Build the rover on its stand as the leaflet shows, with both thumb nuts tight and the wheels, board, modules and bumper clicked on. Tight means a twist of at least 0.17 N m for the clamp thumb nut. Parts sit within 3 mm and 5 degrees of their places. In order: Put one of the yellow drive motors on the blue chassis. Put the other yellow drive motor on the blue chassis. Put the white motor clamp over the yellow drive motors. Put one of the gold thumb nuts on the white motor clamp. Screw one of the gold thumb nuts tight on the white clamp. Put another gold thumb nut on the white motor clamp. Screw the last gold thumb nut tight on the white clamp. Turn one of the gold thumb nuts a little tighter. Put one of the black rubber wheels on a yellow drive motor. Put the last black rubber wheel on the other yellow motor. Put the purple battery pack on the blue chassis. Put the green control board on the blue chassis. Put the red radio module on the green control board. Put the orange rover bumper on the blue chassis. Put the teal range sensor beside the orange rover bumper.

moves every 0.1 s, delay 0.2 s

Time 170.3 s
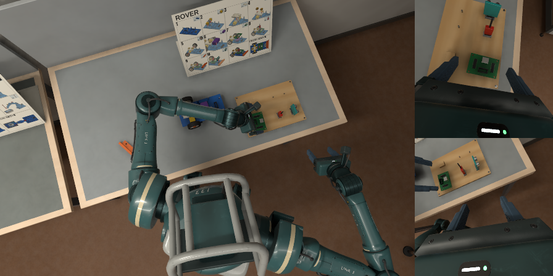C580 R611761284493579561599500513071e633719178 L557787319562577516524500403108e449727318

hold
hold
hold
L501507500499501500500
L503514500
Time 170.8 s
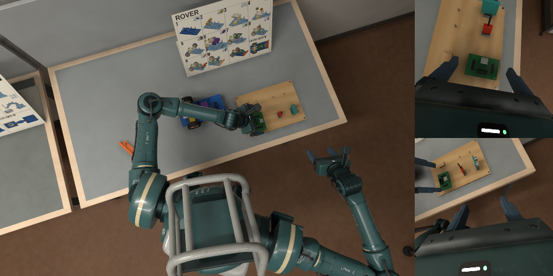C580 R611761284493579561599500513071e633719178 L558789319562577516524500403108e451729318

L503516500
L503514500e506505499
L502513500
L502512501
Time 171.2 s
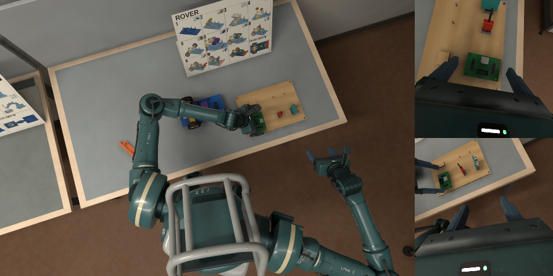C580 R611761284493579561599500513071e633719178 L559793319562577514523499403108e452732317

L501508500
hold
hold
L500500500500500500460
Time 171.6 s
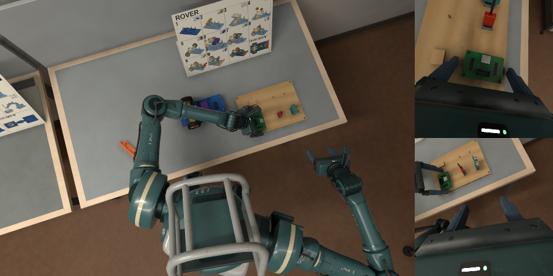C580 R611761284493579561599500513071e633719178 L560798319563577514523499403108e453734317

L500500500500500500460
L500500500499500500460
L500500500499500500460
L500500499500501500460
L500500499500501500490
